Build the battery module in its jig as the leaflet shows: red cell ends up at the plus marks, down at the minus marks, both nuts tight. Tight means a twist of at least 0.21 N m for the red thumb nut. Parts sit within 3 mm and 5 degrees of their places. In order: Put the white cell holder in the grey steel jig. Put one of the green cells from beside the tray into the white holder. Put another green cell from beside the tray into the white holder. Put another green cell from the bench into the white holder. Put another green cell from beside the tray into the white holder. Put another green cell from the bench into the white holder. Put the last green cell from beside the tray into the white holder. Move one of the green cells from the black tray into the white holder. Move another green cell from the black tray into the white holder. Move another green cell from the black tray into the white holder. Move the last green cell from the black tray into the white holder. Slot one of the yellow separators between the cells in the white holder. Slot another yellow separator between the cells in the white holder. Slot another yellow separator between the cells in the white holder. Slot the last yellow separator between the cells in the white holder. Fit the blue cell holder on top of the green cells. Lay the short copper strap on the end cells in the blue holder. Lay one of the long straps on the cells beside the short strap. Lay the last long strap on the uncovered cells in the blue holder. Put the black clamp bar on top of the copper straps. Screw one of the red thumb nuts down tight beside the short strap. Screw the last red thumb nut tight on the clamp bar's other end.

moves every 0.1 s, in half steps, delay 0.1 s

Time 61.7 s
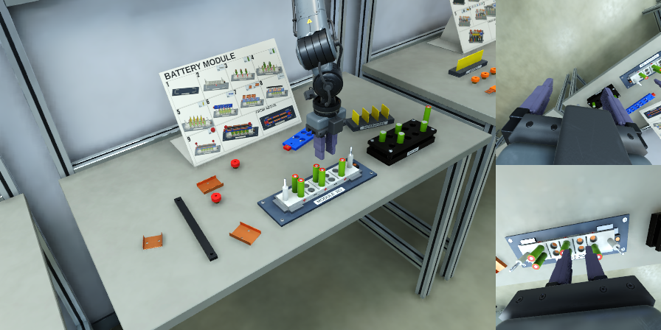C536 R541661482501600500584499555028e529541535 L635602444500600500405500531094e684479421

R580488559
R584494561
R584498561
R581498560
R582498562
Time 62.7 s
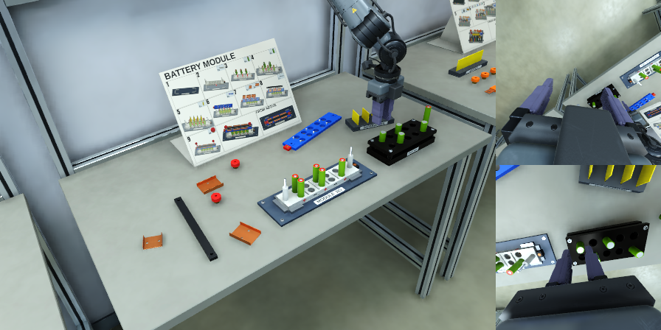C536 R587658516501600500584499555028e530540547 L635602444500600500405500531094e684479421

R583498564
R582500562
R583500560
R585500559
R583500560
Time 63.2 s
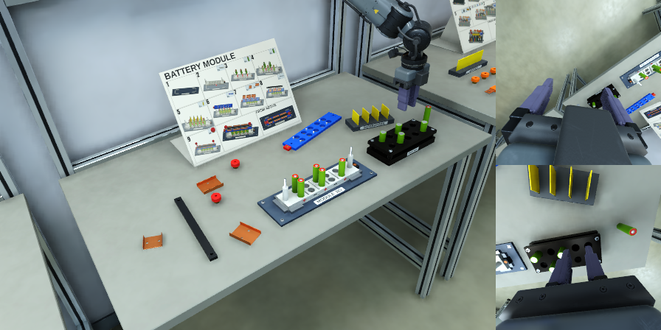C536 R610658533501600500584499555028e537550552 L635602444500600500405500531094e684479421

R581500560e560572513
R575500557499500503500e567574509
R560506544e563562509
R545514533e549544509
R525524519e531524505
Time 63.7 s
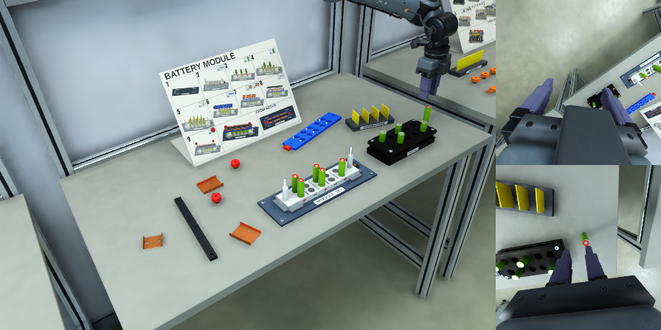C536 R630659548501600500583499555028e553568557 L635602445500600500405500531094e683479421

R512530507e514512502
R503524501e506506499
R500516500
R500510500
R500506500
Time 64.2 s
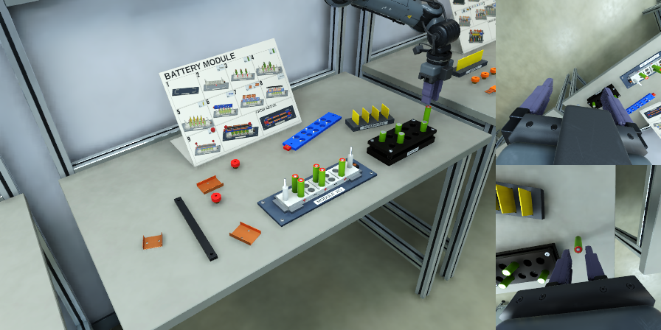C536 R633665550500600500584500555028e557572557 L635602444500600500405500531094e684479421

hold
hold
R500514500
R498528501
R500534500
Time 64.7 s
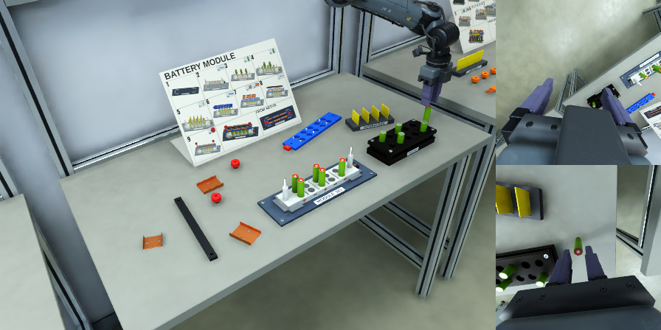C536 R633668550500600500584500555028e558572557 L635602444500600500405500531094e684479421

R500532500
R500524500
R500514500
R500506500
R500502500
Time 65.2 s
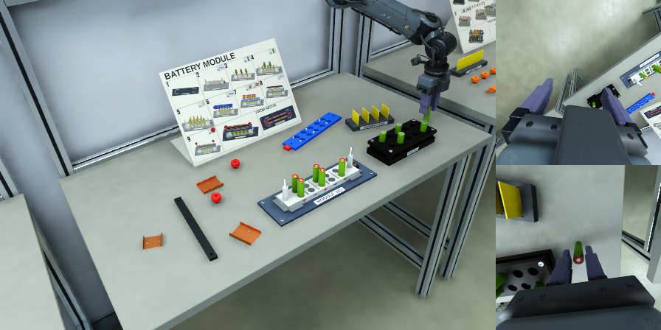C536 R633674550500600500584500555028e559573557 L635602444500600500405500531094e684479421

hold
hold
R500502500500500500472
hold
hold
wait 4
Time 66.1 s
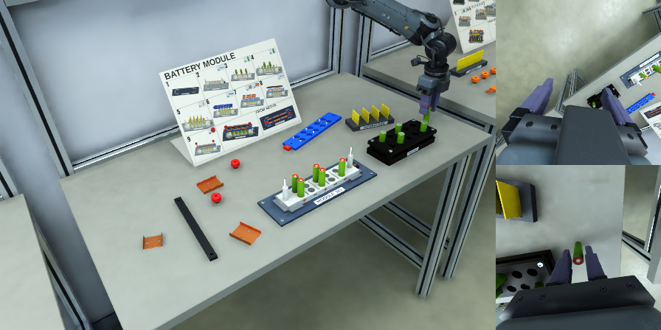C536 R633674550500600500584500555028e559573557 L635602444500600500405500531094e684479421

R500498500
R497482499
R491462495
R479452484
R463452469
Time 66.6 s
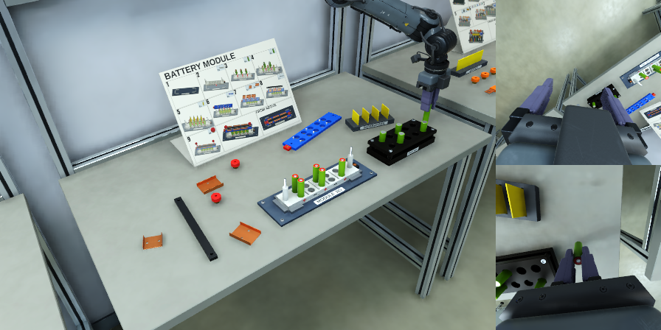C536 R632670550500600500584500555017e557572557 L635602444500600500405500531094e684479421

R443456457
R429458446e433436482
R423462440
R423468438
R421474439
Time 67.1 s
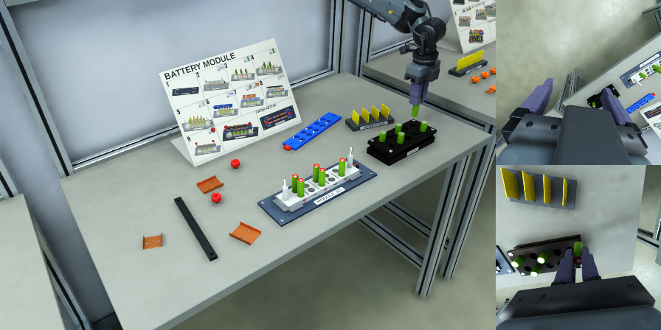C536 R616658537500600500584500555017e542557554 L635602444500600500405500531094e684479421

R419476440
R416482439
R417486440
R417490440
R416490439500500500500
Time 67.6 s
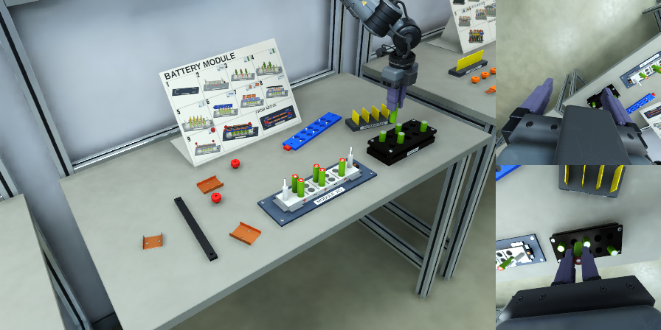C536 R593652520500600500584500555017e531539549 L635602444500600500405500531094e684479421

R415490437
R418490438
R418492438
R417492436
R418492438
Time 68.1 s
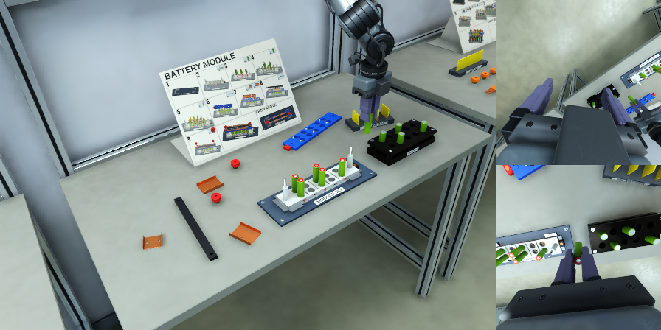C536 R570649502501600500584500555017e527532545 L635602444500600500405500531094e684479421

R423498442
R436512451
R449528460
R466548472e506532475
R481560485
